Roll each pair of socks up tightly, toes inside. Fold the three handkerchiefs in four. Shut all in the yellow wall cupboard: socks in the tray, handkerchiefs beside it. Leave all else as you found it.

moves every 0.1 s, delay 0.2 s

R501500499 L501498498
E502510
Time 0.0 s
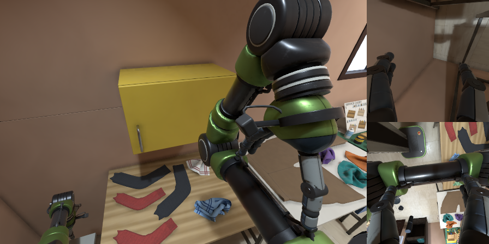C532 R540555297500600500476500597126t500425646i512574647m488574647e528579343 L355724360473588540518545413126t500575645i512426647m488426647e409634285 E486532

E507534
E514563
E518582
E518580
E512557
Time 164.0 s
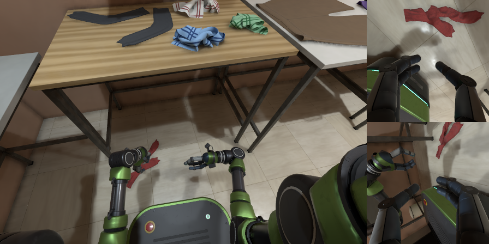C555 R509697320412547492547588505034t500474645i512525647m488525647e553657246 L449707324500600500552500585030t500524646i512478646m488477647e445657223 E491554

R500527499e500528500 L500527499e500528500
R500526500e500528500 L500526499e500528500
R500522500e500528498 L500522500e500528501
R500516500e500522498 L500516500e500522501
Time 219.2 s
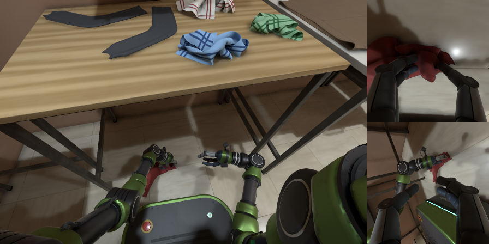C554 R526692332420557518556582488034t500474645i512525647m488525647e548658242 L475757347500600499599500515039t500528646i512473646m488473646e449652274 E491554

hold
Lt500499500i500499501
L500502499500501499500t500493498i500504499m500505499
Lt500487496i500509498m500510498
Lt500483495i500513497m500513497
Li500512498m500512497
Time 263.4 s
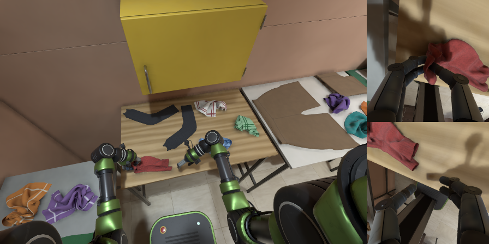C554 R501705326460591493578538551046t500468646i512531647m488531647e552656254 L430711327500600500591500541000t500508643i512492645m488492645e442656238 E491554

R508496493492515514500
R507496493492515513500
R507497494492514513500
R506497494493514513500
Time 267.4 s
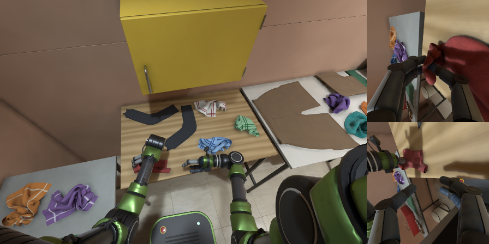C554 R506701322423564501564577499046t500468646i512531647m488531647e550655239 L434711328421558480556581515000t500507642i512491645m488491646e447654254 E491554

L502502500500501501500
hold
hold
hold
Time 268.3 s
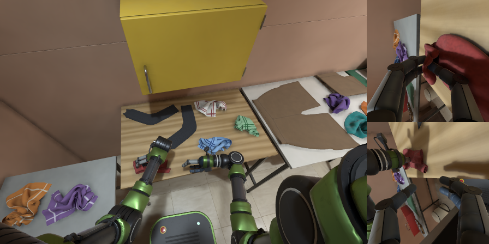C554 R506701322423564501564577499046t500468646i512531647m488531647e550655239 L437714329418554481552584512000t500507642i512491645m488491646e449654256 E491554

L503500500502500491500
L503500500502500491500
L503500500503500488500
L502501500503500486500i500509496
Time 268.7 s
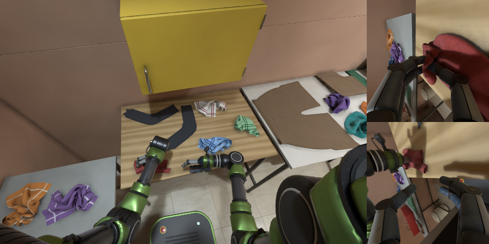C554 R506701322423564501564577499046t500468646i512531647m488531647e550655239 L438715329423561483560579514000t500507642i512491645m488491646e448654254 E491554

L502501500504500484500t500494498i500506497m500507497
L502500500504500484500t500501501i500501500m500501500
L502500500504500484500t500505503i500497501m500497501
L502500499504500483500t500508503i500495501m500494501
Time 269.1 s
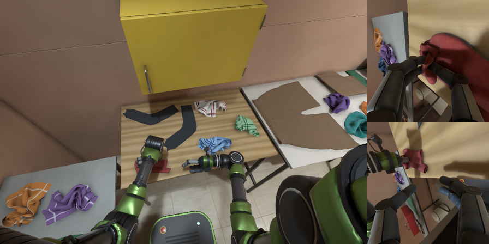C554 R506701322423564501564577499046t500468646i512531647m488531647e550655239 L440715330433573485571569516000t500507643i512491645m488491646e446655251 E491554

L502501500504500482500t500508502i500495501
L501500499504500480500t500505500
L501500499504500480500t500501500i500499500m500499500
L500500499505500479500t500502500i500498500m500498500
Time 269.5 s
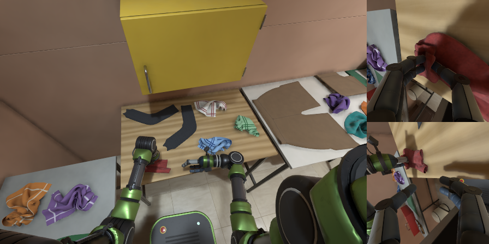C554 R506701322423564501564577499046t500468646i512531647m488531647e550655239 L441716330448585488583553519011t500514646i512487647m488487647e444655247 E491554

L500500499505500479500i500498500
L500501499505500479500
L500499500505500480500
L500498500504500481500t500502500i500498500m500498500
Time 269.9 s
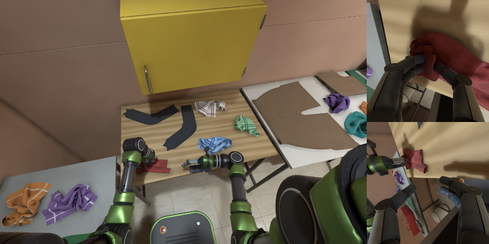C554 R506701322423564501564577499046t500468646i512531647m488531647e550655239 L442716330470595493593531521016t500517646i512484647m488484647e443656244 E491554

L499498499504500482500i500498500
L499498499504500482500m500498500
L499498498504500481500i500498500
L499498499504499481500t500502499i500497499m500497499
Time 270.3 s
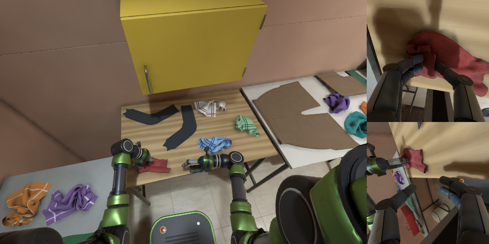C554 R506701322423564501564577499046t500468646i512531647m488531647e550655239 L442716330492600498597509522020t500519646i512482647m488482647e442656242 E491554

L499498499504499481500t500502500m500497499
L499499499504500483500
L499499499503500488500
L500500499502500493500t500499499i500498500m500499500
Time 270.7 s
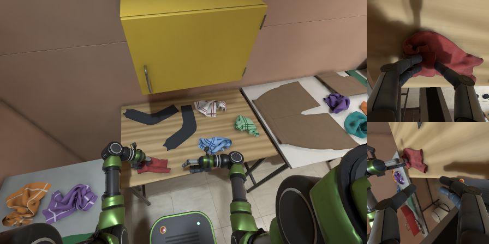C554 R506701322423564501564577499046t500468646i512531647m488531647e550655239 L442715330513599503596487523024t500521645i512480646m488480646e441656242 E491554

Lt500495499i500502500m500502500
Lt500492497i500505499m500505499
Lt500490496i500508498m500508498
Lt500493498i500506499
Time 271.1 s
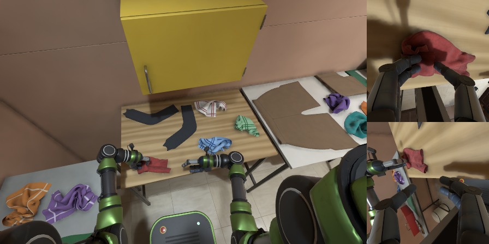C554 R506701322423564501564577499046t500468646i512531647m488531647e550655239 L442715330524597506594475522024t500520645i512479646m488479646e441656242 E491554

Lt500498500i500502500m500502500
Lt500502502
L500500499i500499501
Lt500502501i500499501m500499501
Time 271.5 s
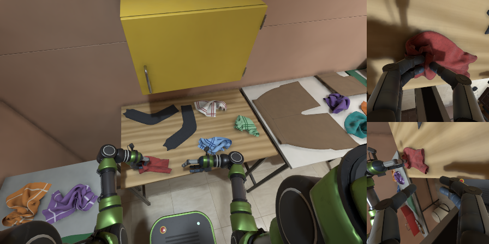C554 R506701322423564501564577499046t500468646i512531647m488531647e550655239 L442715330524597506594475522010t500512643i512485645m488485645e440656242 E491554

Lt500502501i500499501
Li500499501m500499501
Lm500499501
Lt500501501
hold
L500500499501500496500
L499499498502500489500
L497499498504500483500
L496498498505500479500
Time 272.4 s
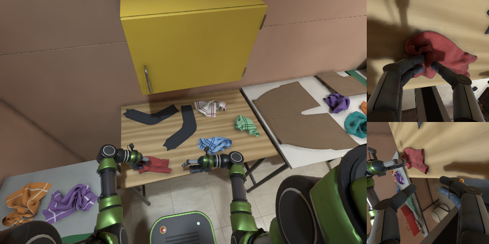C554 R506701322423564501564577499046t500468646i512531647m488531647e550655239 L442715330525597506594475522014t500516645i512484646m488484646e440656242 E491554

L496499498505500479500t500497499i500502500m500502500
L496499498504500482500t500496498m500503499
L496500498504500485500t500492497i500505499m500506499
L495501499503500486500t500488495i500509497m500509497
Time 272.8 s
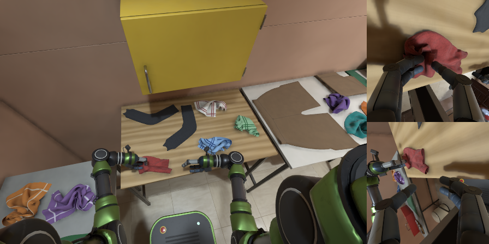C554 R506701322423564501564577499046t500468646i512531647m488531647e550655239 L442715330544589510587455520014t500515645i512485646m488484646e438656244 E491554

L496501499502500493500t500488495i500509497m500509497
L499501499499500504500t500492497
L501500499497500515500t500493497i500506498m500506498
L503500499495500520500t500494498m500505498
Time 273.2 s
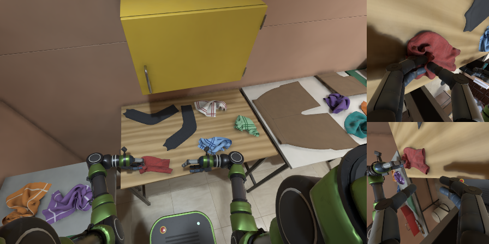C554 R506701322423564501564577499046t500468646i512531647m488531647e550655239 L440715330558580514578441518000t500506642i512491644m488491644e436655247 E491554

L503500500495500522500t500495498i500505498
L503500500495500523500t500495499i500504499m500504499
L503500500495500523500t500493497i500507498m500506498
L503500500495500523500t500492496m500507497
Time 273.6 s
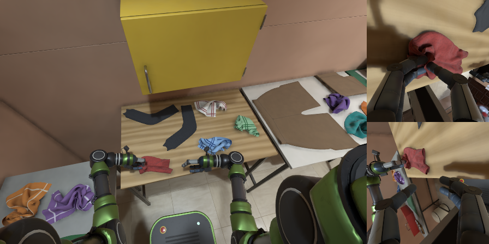C554 R506701322423564501564577499046t500468646i512531647m488531647e550655239 L441715330542590509588457521000t500506642i512491644m488492644e439656244 E491554

L503500500495500523500t500492496i500508497m500508497
L503501500495500522500t500493497i500507497m500507497
L503500500495500522500m500506498
L502499500496500522500t500494498i500506498
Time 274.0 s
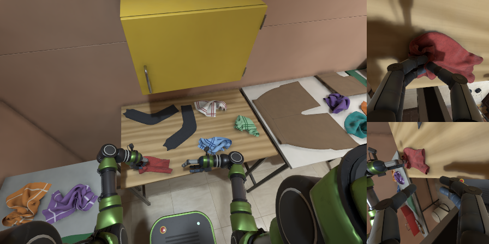C554 R506701322423564501564577499046t500468646i512531647m488531647e550655239 L441716330517599503596483522000t500505642i512491645m488492645e441656242 E491554

L502498500496500523500t500495498i500505498m500505498
L502498500495500523500t500500501i500502500m500502500
L502497500495500523500t500506503i500498501m500498501
L502497500495500522500t500508503i500497501m500497501
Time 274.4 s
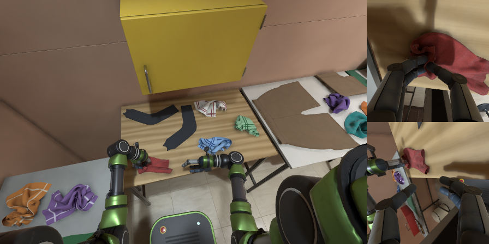C554 R506701322423564501564577499046t500468646i512531647m488531647e550655239 L441716330491600498597509522000t500505642i512491645m488491645e442656242 E491554

L501497499496500517500t500513502i500492501m500491501
L499498499498500509500t500512501i500493501m500493501
L496498498500500502500t500513500i500493500m500492500
L495499498501500497500t500510500
